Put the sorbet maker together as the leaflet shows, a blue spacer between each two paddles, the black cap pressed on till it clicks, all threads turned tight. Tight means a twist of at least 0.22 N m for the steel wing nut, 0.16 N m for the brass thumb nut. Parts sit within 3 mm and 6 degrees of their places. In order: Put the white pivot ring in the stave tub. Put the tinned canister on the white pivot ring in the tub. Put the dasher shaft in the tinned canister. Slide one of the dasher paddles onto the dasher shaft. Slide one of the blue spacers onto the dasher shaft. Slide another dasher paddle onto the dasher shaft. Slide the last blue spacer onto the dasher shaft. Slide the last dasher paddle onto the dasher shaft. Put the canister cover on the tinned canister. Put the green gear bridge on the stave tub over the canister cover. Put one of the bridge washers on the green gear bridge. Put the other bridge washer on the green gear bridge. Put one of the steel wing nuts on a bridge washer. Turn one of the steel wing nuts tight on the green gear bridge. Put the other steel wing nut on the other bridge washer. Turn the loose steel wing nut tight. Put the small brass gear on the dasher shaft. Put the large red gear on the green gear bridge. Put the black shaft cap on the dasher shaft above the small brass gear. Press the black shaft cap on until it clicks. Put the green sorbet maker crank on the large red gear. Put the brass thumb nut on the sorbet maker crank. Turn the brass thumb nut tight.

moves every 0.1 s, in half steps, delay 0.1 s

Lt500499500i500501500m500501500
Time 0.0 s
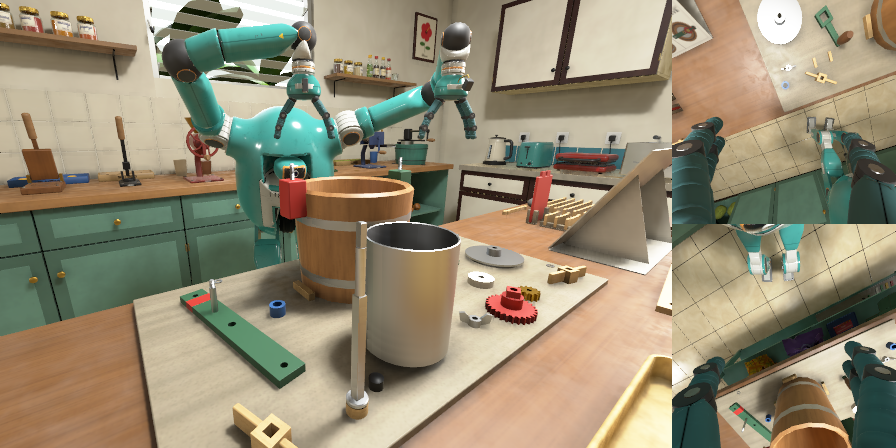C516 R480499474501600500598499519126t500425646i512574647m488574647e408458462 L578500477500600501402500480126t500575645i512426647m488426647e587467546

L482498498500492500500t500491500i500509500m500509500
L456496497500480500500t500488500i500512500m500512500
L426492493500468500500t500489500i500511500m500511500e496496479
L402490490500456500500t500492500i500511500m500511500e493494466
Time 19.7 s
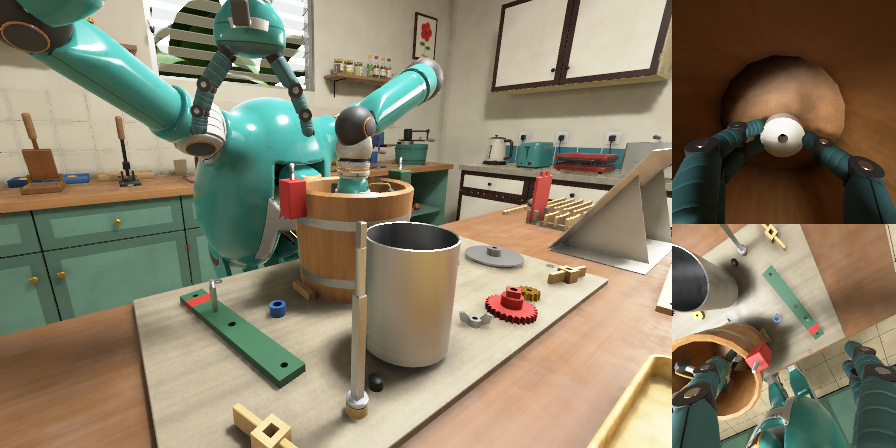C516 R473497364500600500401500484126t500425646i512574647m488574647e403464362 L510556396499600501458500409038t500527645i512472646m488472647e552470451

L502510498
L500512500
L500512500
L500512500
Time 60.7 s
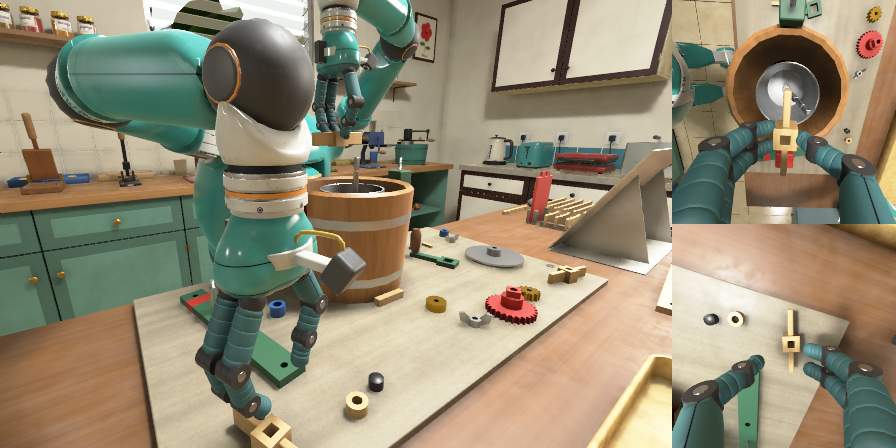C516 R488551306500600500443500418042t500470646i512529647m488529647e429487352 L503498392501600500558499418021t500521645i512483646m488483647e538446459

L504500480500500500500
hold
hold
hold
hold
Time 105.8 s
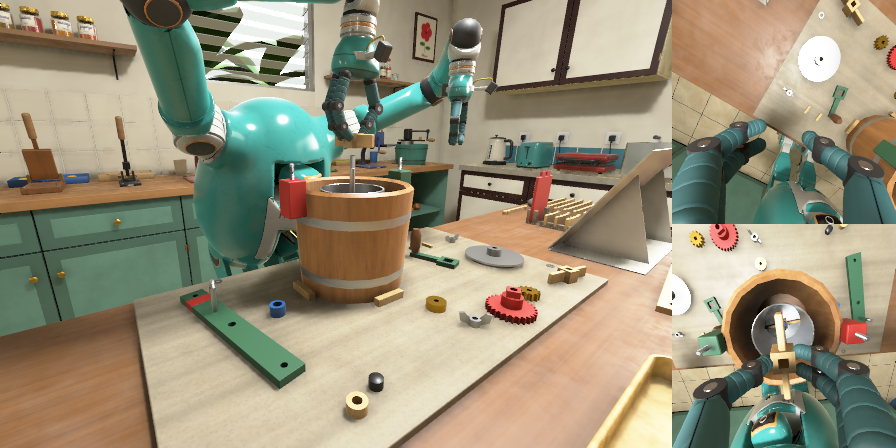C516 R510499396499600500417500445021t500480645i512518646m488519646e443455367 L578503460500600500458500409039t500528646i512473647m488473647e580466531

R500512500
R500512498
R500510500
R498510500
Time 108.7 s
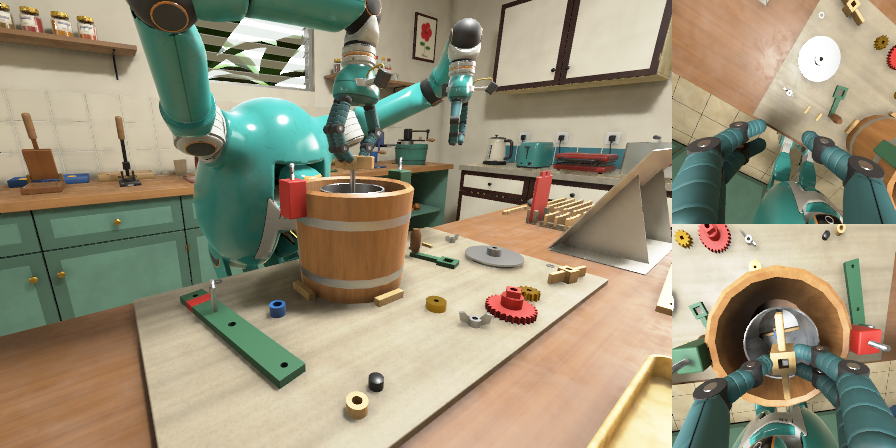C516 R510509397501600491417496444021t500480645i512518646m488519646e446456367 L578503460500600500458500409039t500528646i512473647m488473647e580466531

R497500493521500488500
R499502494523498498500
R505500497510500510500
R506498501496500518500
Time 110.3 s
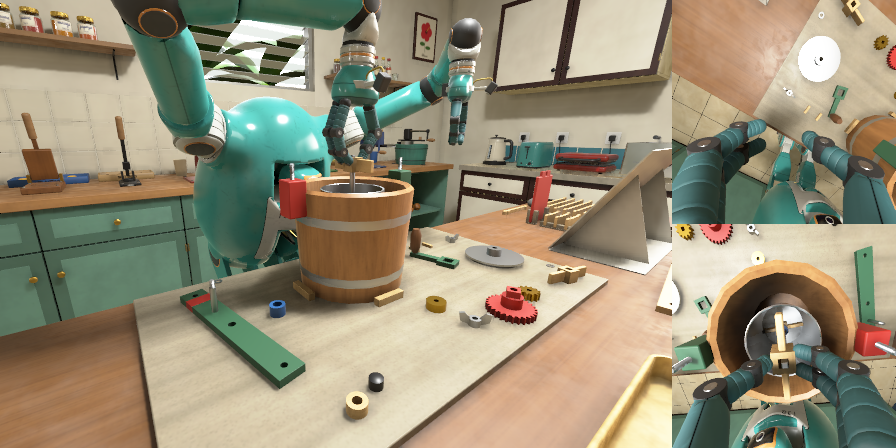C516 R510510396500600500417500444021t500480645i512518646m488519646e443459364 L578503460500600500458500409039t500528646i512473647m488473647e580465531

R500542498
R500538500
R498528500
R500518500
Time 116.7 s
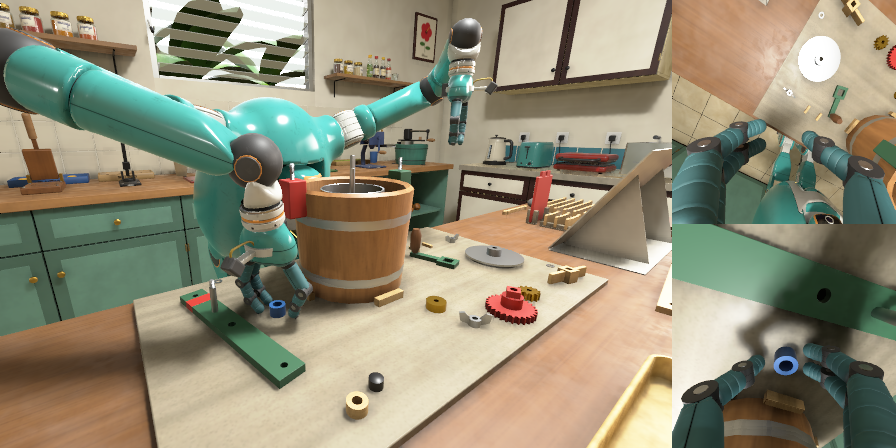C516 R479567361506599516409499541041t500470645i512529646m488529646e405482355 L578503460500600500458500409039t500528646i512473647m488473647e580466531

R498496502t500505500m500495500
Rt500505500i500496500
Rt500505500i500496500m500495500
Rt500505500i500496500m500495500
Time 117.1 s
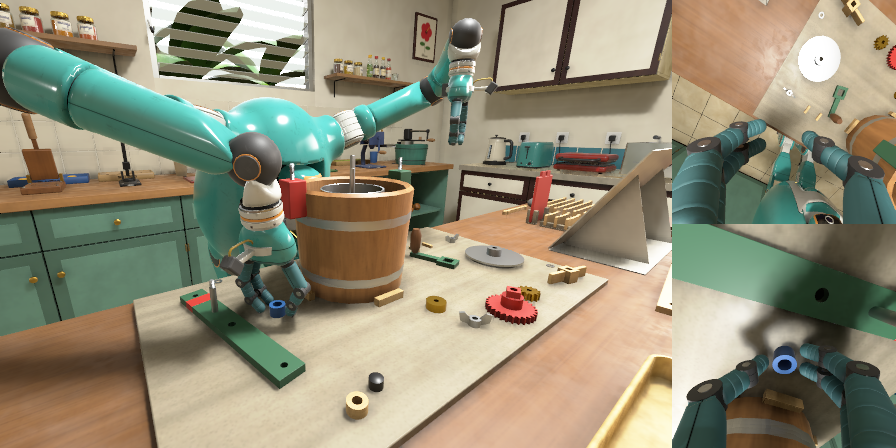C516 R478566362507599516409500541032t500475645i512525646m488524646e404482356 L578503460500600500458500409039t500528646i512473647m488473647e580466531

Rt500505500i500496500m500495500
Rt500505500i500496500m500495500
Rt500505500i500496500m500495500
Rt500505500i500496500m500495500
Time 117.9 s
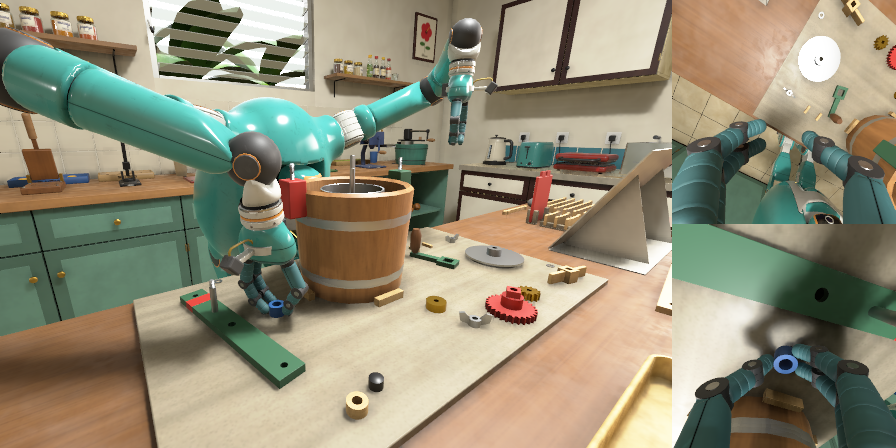C516 R478566362507599516409500541020t500480646i512516646m488519647e404482356 L578503460500600500458500409039t500528646i512473647m488473647e580466531

Rt500512496i500496498m500491497
Rt500508498i500497499m500494499
Rt500507498i500495498m500492498
Rt500508497m500491497
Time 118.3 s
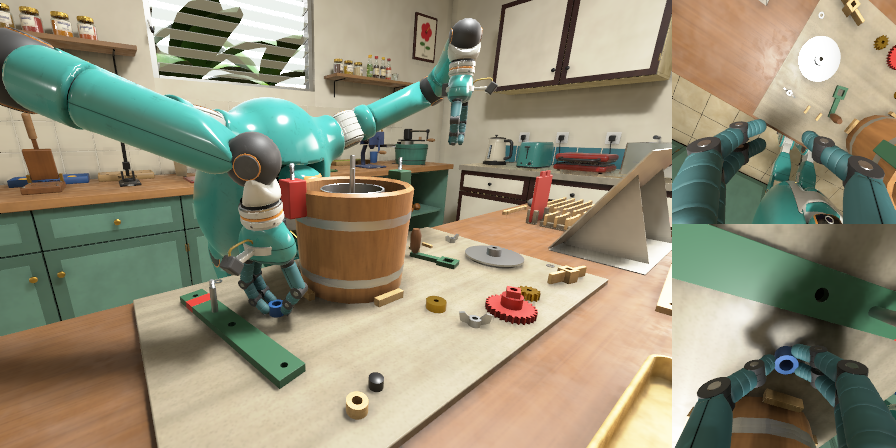C516 R478566362507599516409500541017t500483645i512516646m488518647e404482356 L578503460500600500458500409039t500528646i512473647m488473647e580466531

Rt500509497i500494498
Rm500491497
Rt500510496
hold
R500494500i500494498m500490497
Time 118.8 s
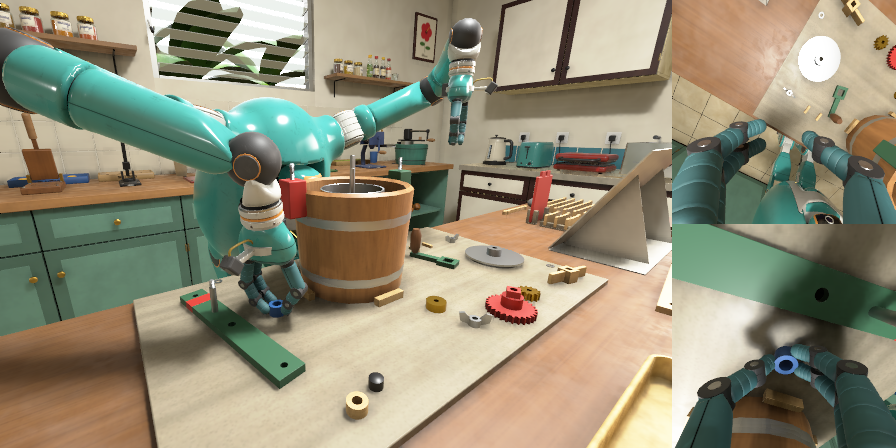C516 R478566362507599516409500541016t500483646i512516646m488518647e404482356 L578503460500600500458500409039t500528646i512473647m488473647e580466531

R500466500t500510496
R500430500t500511496e488476510
R500402500e485466513
R500388500i500493498m500489496
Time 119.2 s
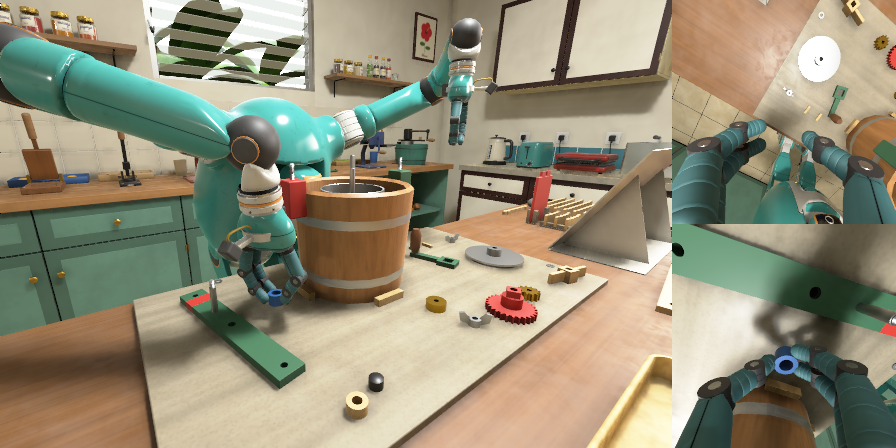C516 R478559361507599515409500542016t500483645i512516646m488518647e403480357 L578503460500600500458500409039t500528646i512473647m488473647e580466531

R500384498t500512495i500492497m500488496
R502382498
R505382503
R510384510500498500500e513466509
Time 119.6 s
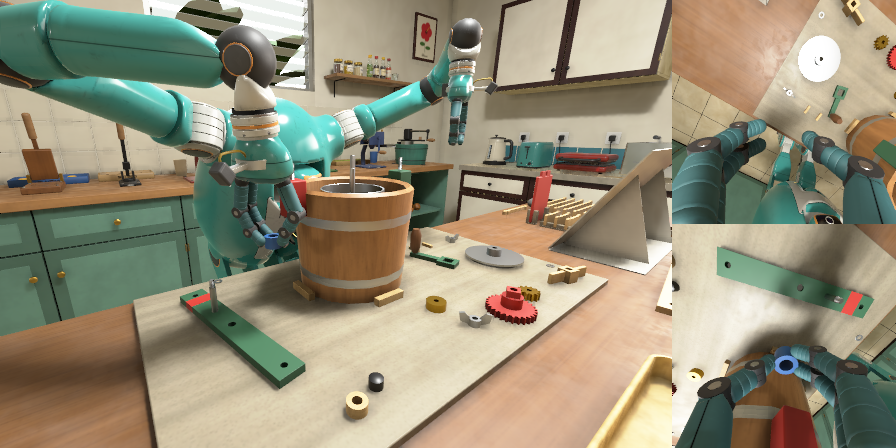C516 R478533361507599515409500542016t500484645i512515646m488518647e400474359 L578503460500600500458500409039t500528646i512473647m488473647e580465531

R523390525
R537400540500500502500
R553420560
R567440573
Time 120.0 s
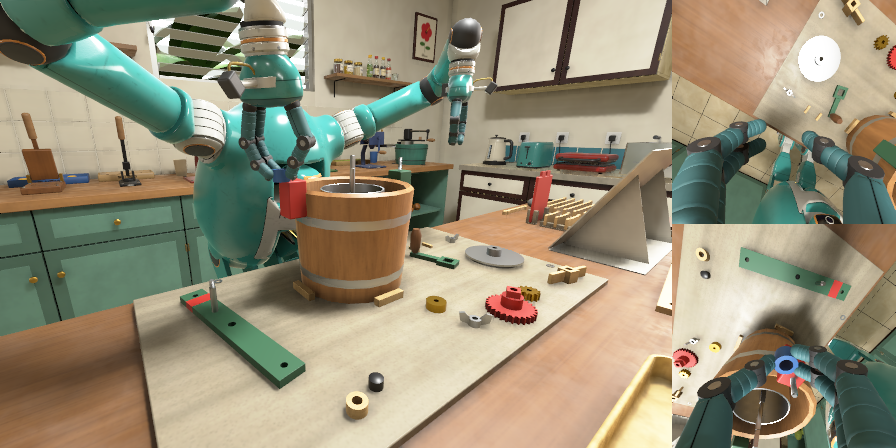C516 R483509367507599516409500541015t500484645i512515646m488518647e405466361 L578503460500600500458500409039t500528646i512473647m488473647e580465531

R574456580e580460510
R575468584498500500500e582458517
R576476587e586464519
R575482584e585470523
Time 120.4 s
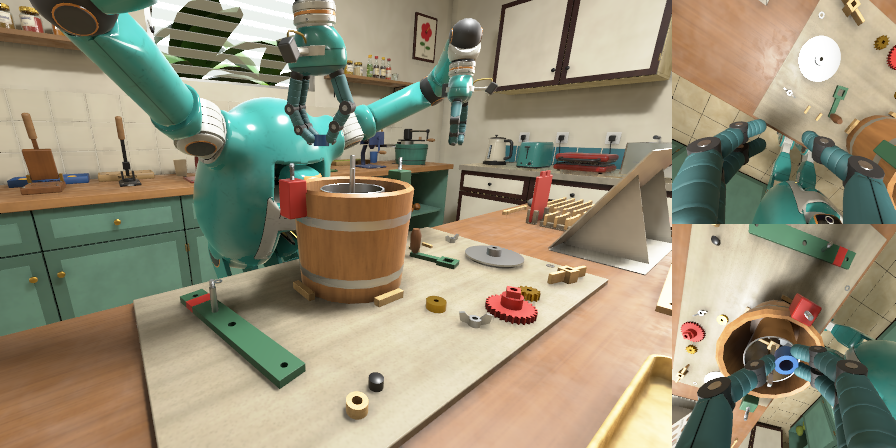C516 R498499384507599515409500541015t500484645i512515646m488518647e423458362 L578503460500600500458500409039t500528646i512473647m488473647e580466531

R561500570e571480521
R545514552
R525512528
hold
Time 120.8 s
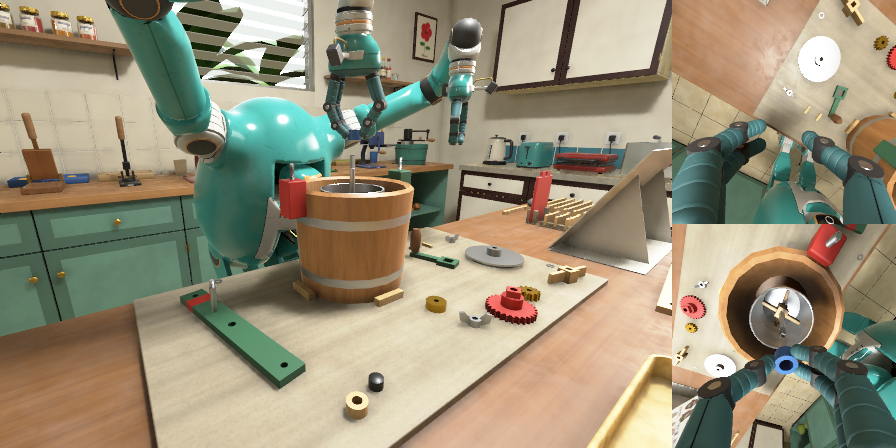C516 R512498400507599515409500541015t500484645i512515646m488518647e438453367 L578503460500600500458500409039t500528646i512473647m488473647e580465531

hold
hold
hold
R496506489502500500500
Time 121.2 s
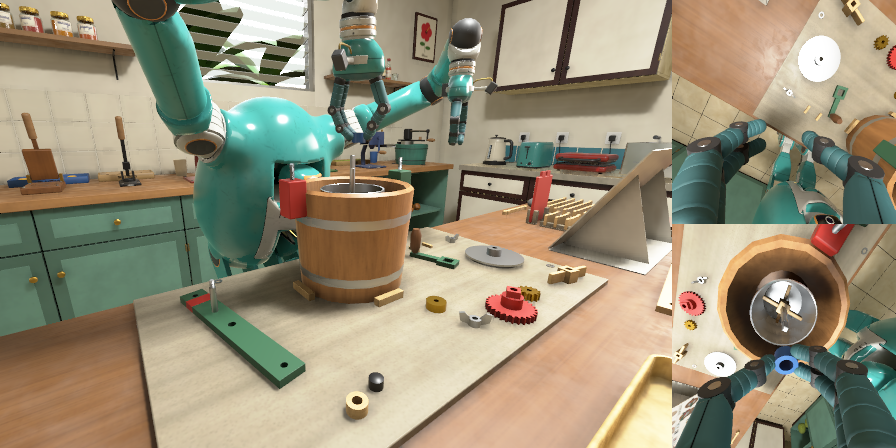C516 R513499401507599516409500541015t500484645i512515646m488518647e439453367 L578503460500600500458500409039t500528646i512473647m488473647e580465531

R490510480502500502500m500487495
R487512475502500502500
R488510477502500502500
R493508484502500502500
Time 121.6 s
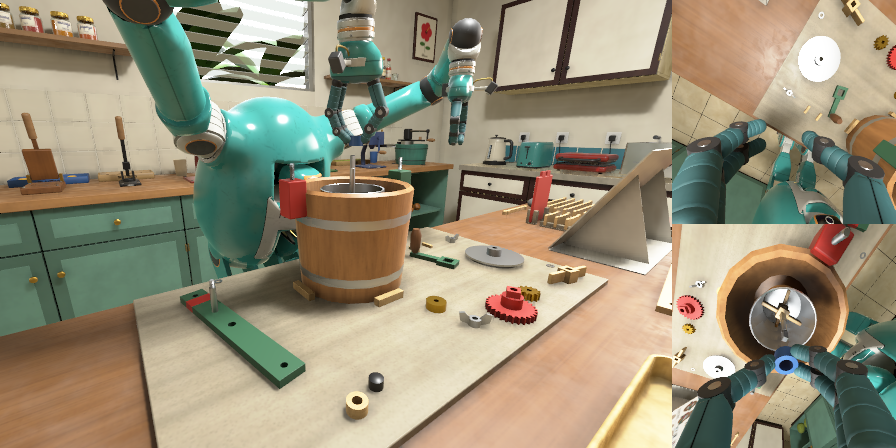C516 R511500397506598517409499541015t500483645i512515646m488518647e437455365 L578503460500600500458500409039t500528646i512473647m488473647e580465531

R498506491
R499508496
R498510498
R500510500
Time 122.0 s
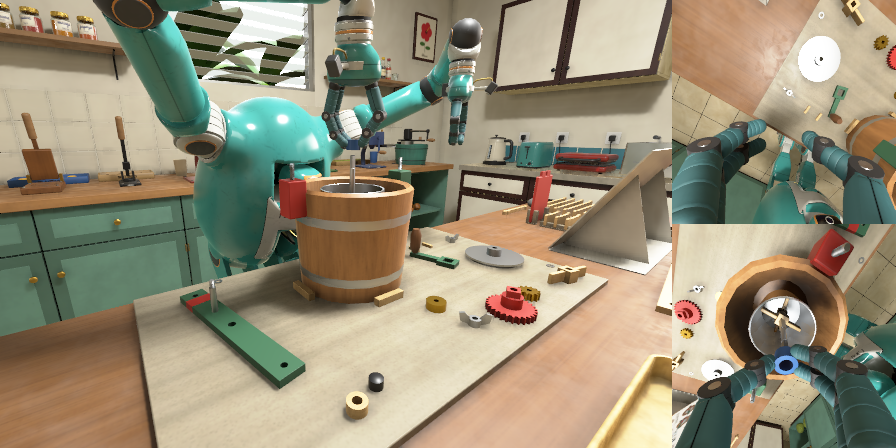C516 R510502395505598517409497541015t500483645i512515646m488517647e436456364 L578503460500600500458500409039t500528646i512473647m488473647e580465531

R500512500
R500512502
R500510500
R500506500
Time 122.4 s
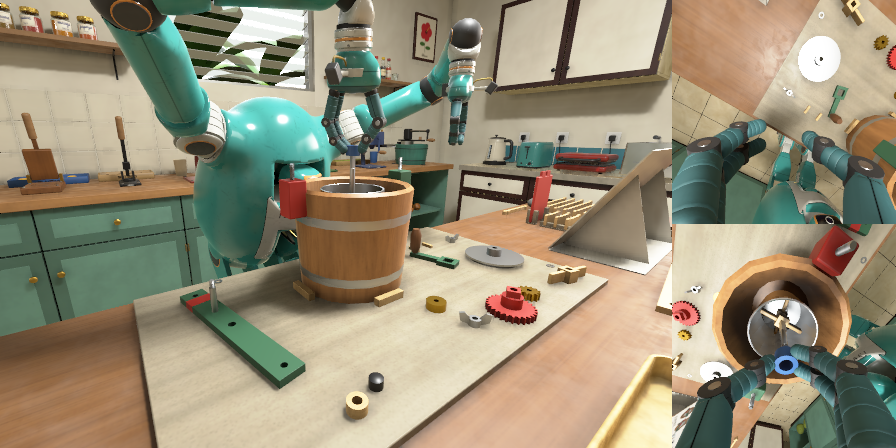C516 R510505395505598517409497541015t500483645i512515646m488517647e436457364 L578503460500600500458500409039t500528646i512473647m488473647e580465531

hold
hold
hold
R500520500
R500540500i500493498
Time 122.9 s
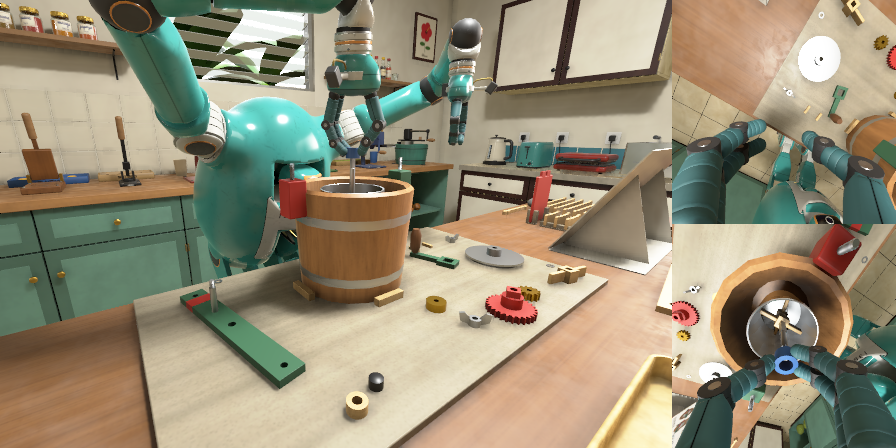C516 R510505395505598517409497541015t500483645i512515646m488517647e436457364 L578503460500600500458500409039t500528646i512473647m488473647e580465531

R500548500
R500546500
R498546500e499512494
R500544500e497508495
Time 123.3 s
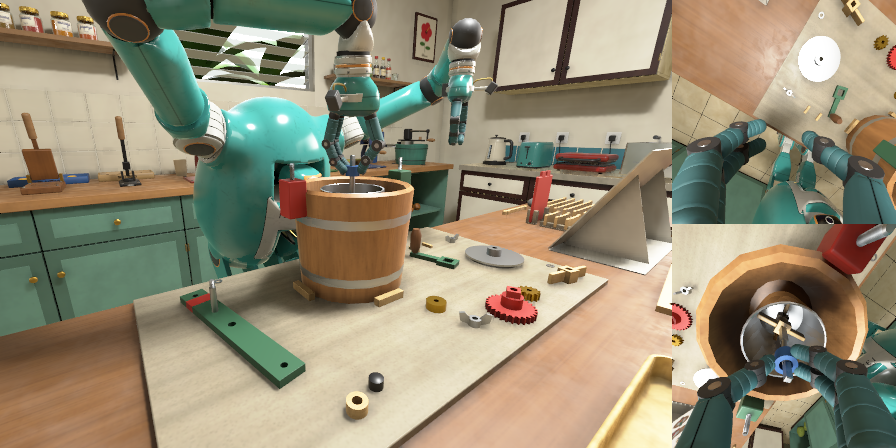C516 R510515395505598517409497541015t500483645i512515646m488517647e436461362 L578503460500600500458500409039t500528646i512473647m488473647e580465531

R500532500
R500520500
R500514500
R500512502
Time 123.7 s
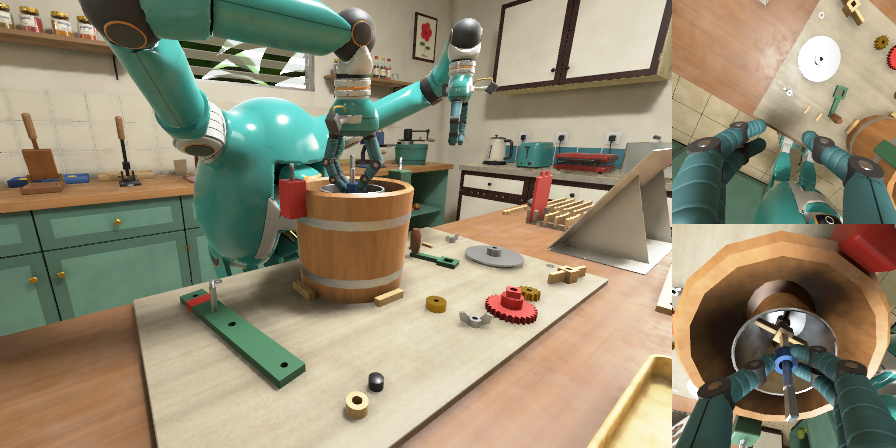C516 R510522395505598517409498541015t500483645i512515646m488517647e436463361 L578503460500600500458500409039t500528646i512473647m488473647e580465531

R500508502
R500502500
hold
hold
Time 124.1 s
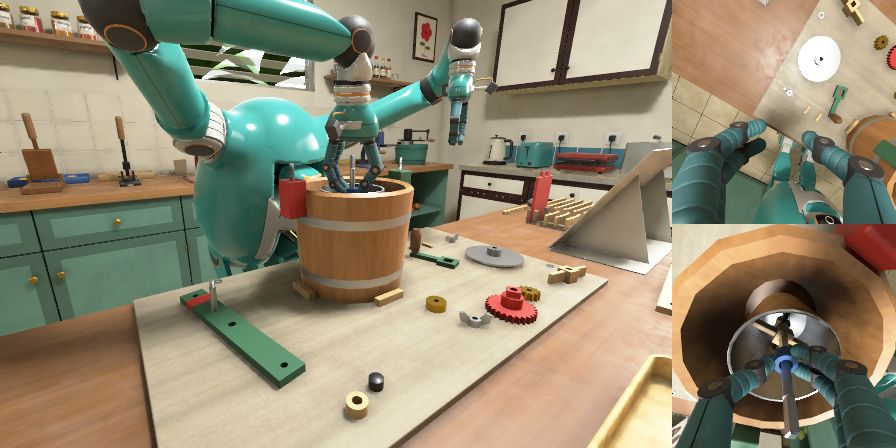C516 R510524395505598517409498541015t500483645i512515646m488517646e436463361 L578503460500600500458500409039t500528646i512473647m488473647e580465531

R500512500
R500522500
R500524500
R500518500
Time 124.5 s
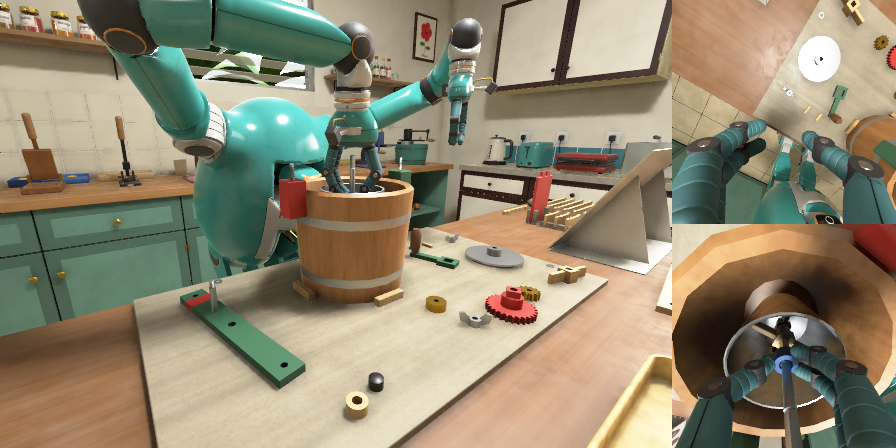C516 R510527395505598517409498541015t500483645i512515646m488517646e437464360 L578503460500600500458500409039t500528646i512473647m488473647e580465531

R500510500
hold
hold
Rt500509497i500495499m500490497
R500498500t500503499i500498499m500497499
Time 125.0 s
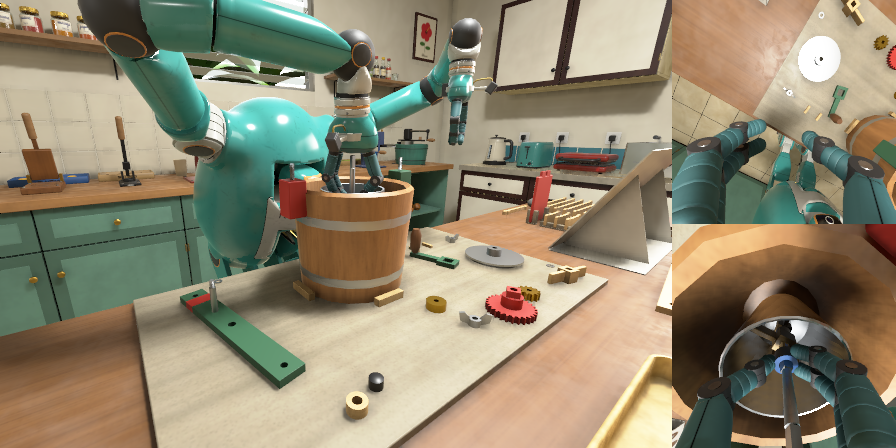C516 R510528395505598517409498541015t500483645i512515646m488517647e437465360 L578503460500600500458500409039t500528646i512473647m488473647e580465531

R500496500t500499500i500501500m500501500
R500496500t500498500i500502500m500502500
R500496500t500497500i500503500m500503500
R500492500t500496500i500504500m500504500
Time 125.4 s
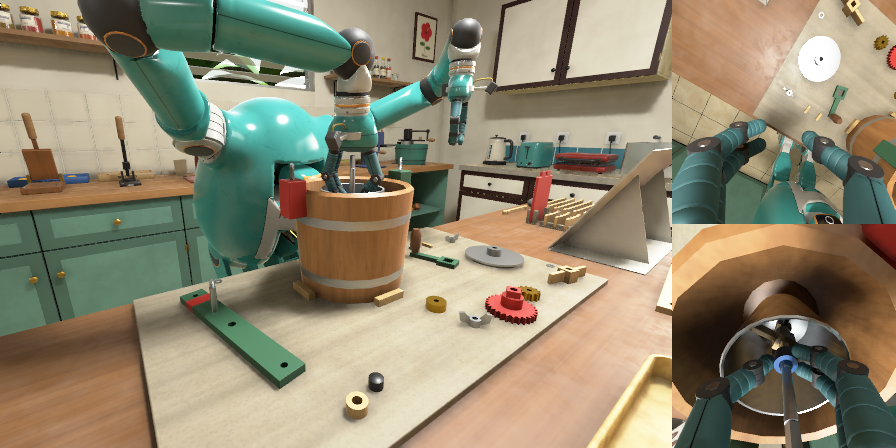C516 R510528395505598517409498541020t500481646i512517646m488520647e437465360 L578503460500600500458500409039t500528646i512473647m488473647e580465531

R500468500t500491500i500509500m500508500
R500436500i500509500
R500406500m500504500
R497390495e494458521
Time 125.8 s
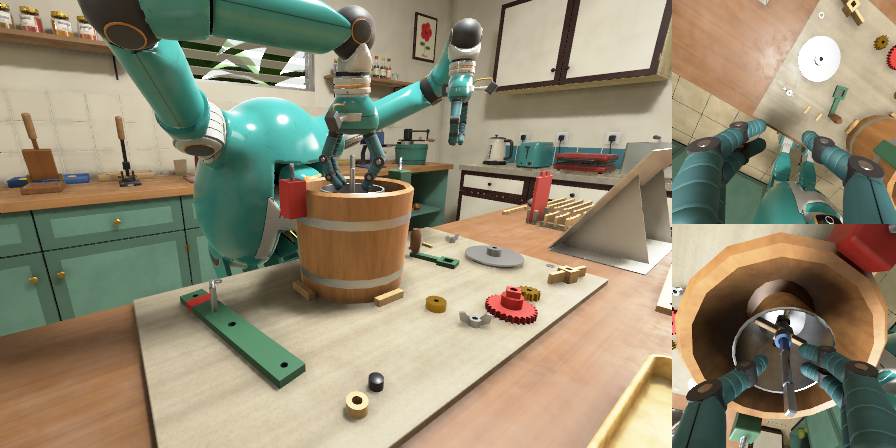C516 R510518395505598517409498541036t500473646i512525646m488527647e436463361 L578503460500600500458500409039t500528646i512473647m488473647e580465531

R477404475498500502500
R451430451496500501500
R429466428495500503500
R419492418493500503500
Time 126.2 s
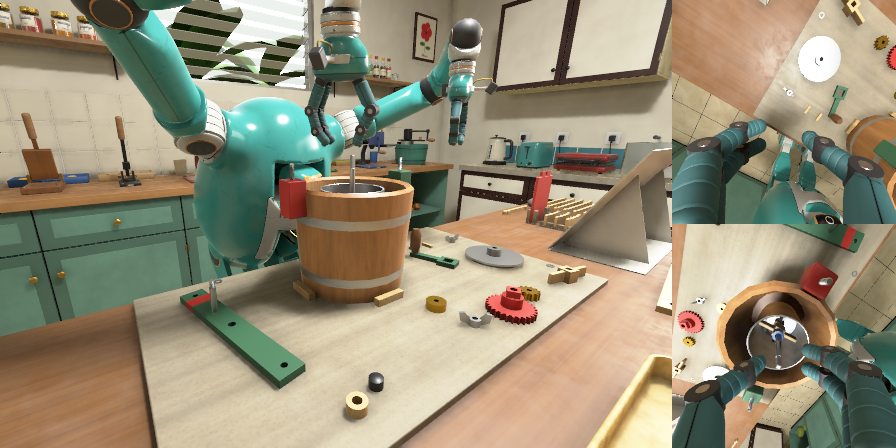C516 R503500387505599515409498541038t500472646i512527646m488527647e430456363 L578503460500600500458500409039t500528646i512473647m488473647e580465531

R413506413491500502500
R413508413491500504500e417520497
R413506413491500504500e422520503
R415504414491498502500e425524505
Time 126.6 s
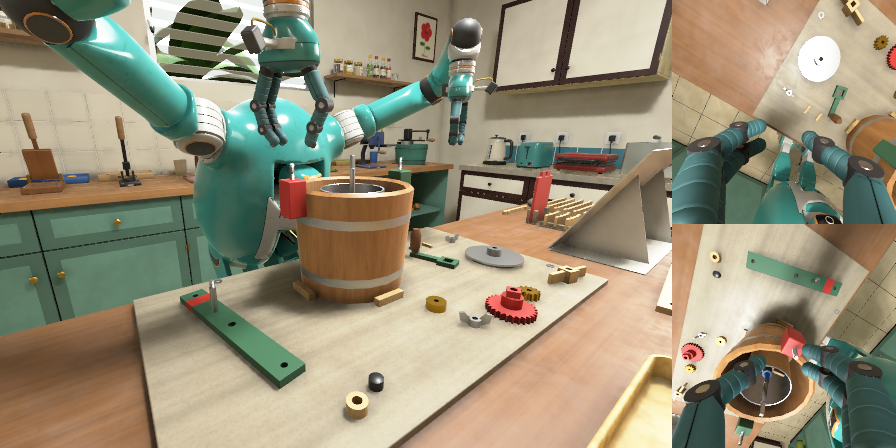C516 R484500368503600509409499542038t500472646i512527646m488527647e412461361 L578503460500600500458500409039t500528646i512473647m488473647e580465531

R415506414491500502500e431526508
R415506416491500504500
R425504426491500504500
R442504441493500503500
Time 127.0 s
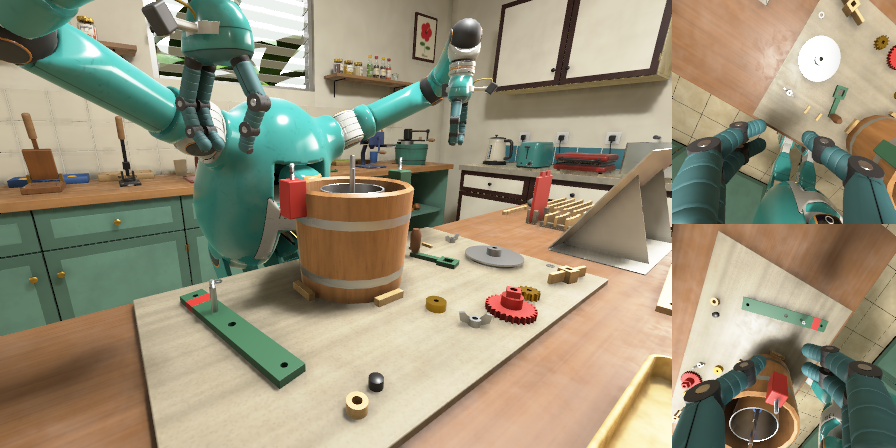C516 R465502350501600503409500542038t500472646i512527646m488527647e397467363 L578503460500600500458500409039t500528646i512473647m488473647e580466531

R470502467
R490502488
hold
hold
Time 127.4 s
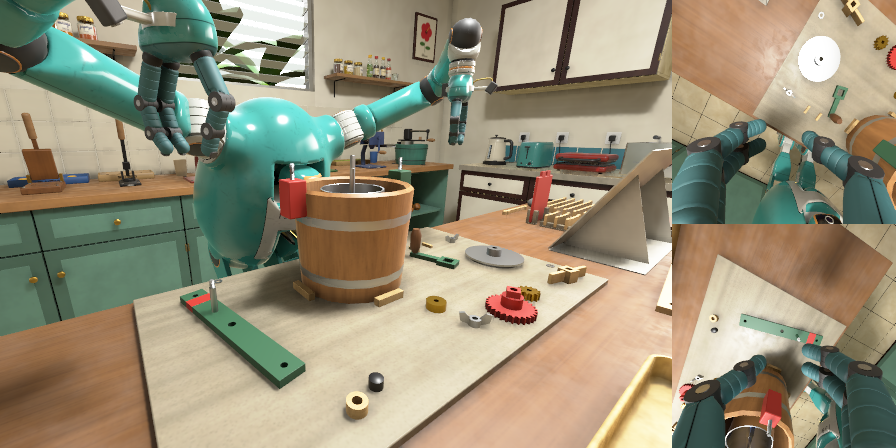C516 R459502343500600501409500542038t500472646i512527646m488527647e392469364 L578503460500600500458500409039t500528646i512473647m488473647e580466531

hold
hold
B500500496
B500500485
B500500470
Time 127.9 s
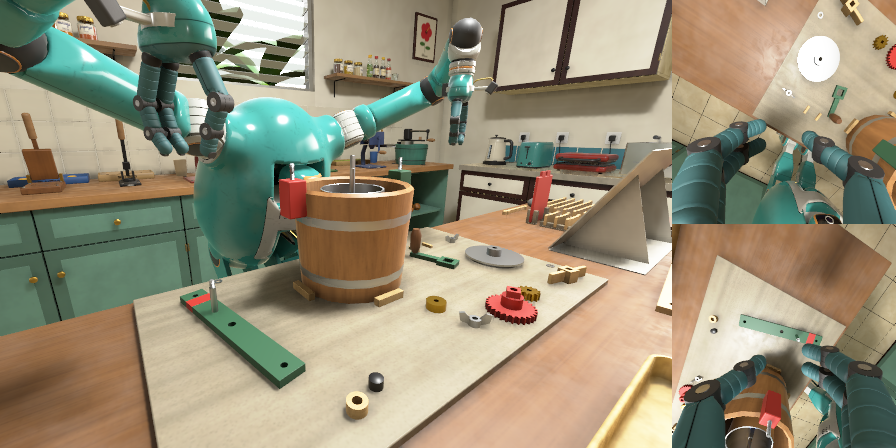C516 R458502344500600500409500542038t500472646i512527646m488527647e392469364 L578503459500600500457500410039t500528646i512473647m488473647e580466531

B500500455
B500500442
B500500434
B500500429
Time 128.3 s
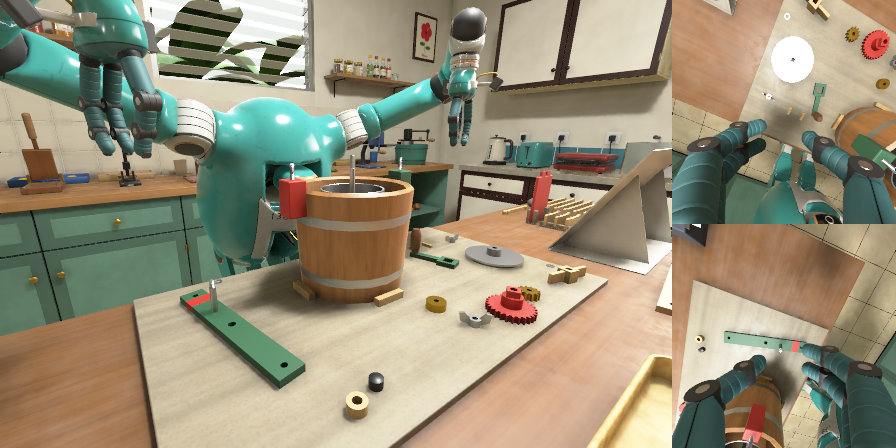C516 R437502344500600500417500555038t500472646i512527646m488527647e377469373 L572503441500600500444500417039t500528646i512473647m488473647e584466514

B500500431
B500500435
B500500444
B500500455
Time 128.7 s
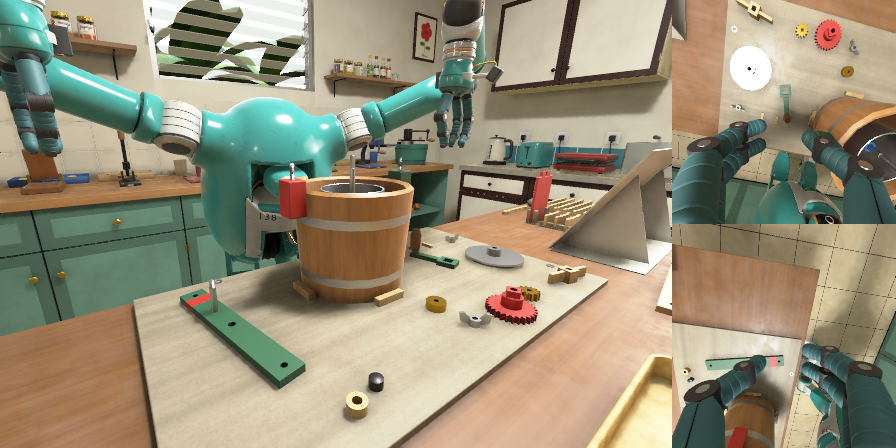C516 R408502350500600500429500571038t500472646i512527646m488527647e354469391 L560503417500600500429500430039t500528646i512473647m488473647e587466486

B500500470
B500500485
hold
hold
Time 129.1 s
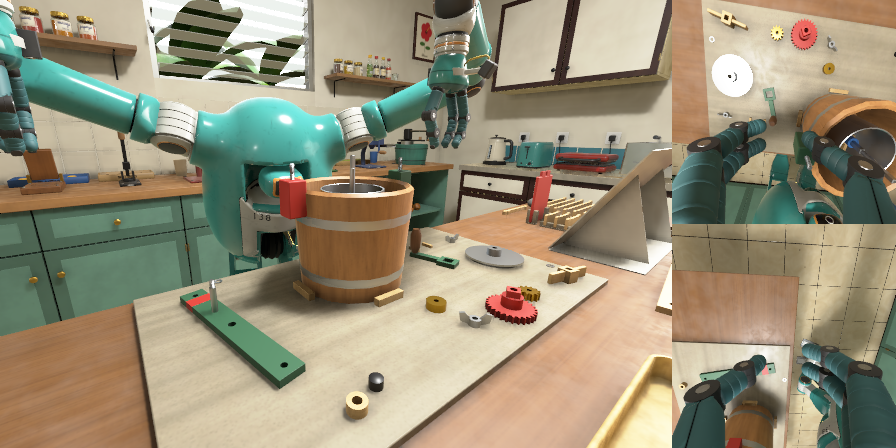C516 R397502354500600500435500576038t500472646i512527646m488527647e345469401 L554503409500600500424500435039t500528646i512473647m488473647e586466473

hold
hold
L524518495500486500500t500502500i500498500m500498500
L552540486500472500500
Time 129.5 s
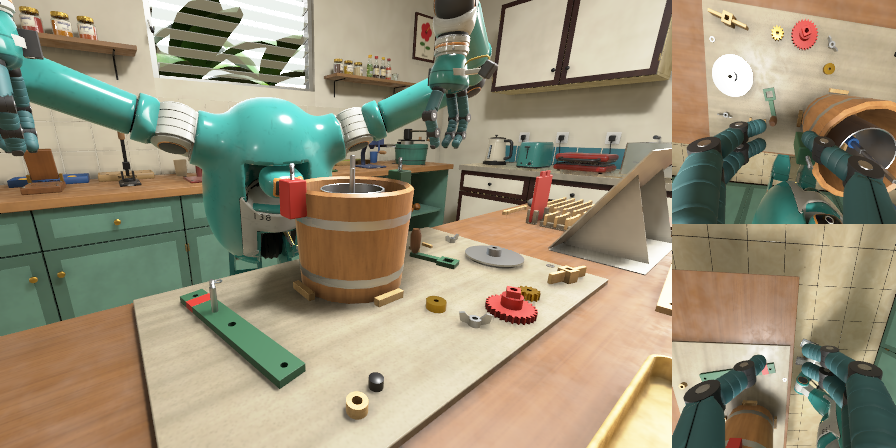C516 R398502354500600500435500576038t500472646i512527646m488527647e345469401 L554503409500600500424500435039t500528646i512473647m488473647e586466473

L577558481500460500500
L590568477500450500500
L597572477500446500500
L597570477498448500500
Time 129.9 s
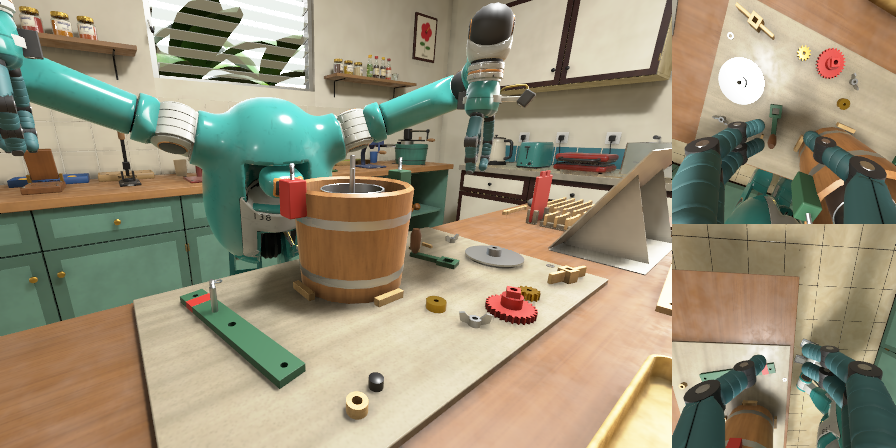C516 R398502354500600500435500576038t500472646i512527646m488527647e345469401 L571516405500600501449501414042t500530646i512471647m488471647e588470476

L597572477498448500500
L595572476500448500500
L595572476500448498500e500514478
L597574475498446498500
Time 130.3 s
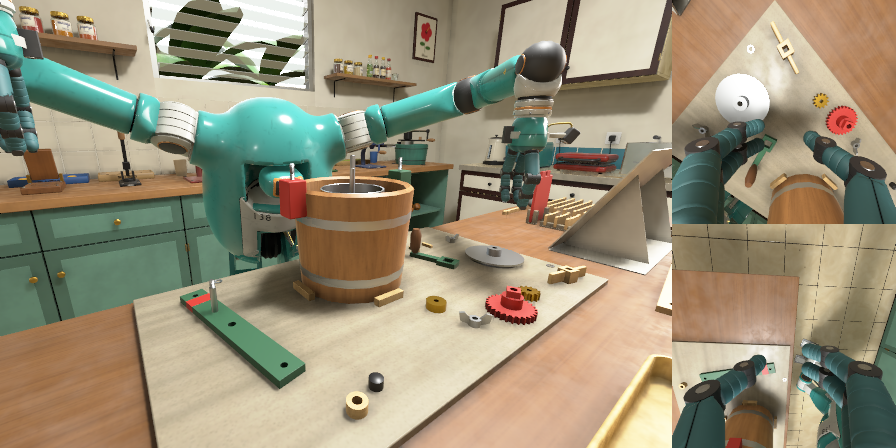C516 R398502354500600500435500576038t500472646i512527646m488527647e345469401 L592532400499600501486501401042t500530646i512471647m488471647e590476474

L595572474498446500500
L593570476498448500500
L580560479498456498500
L558548483500466498500
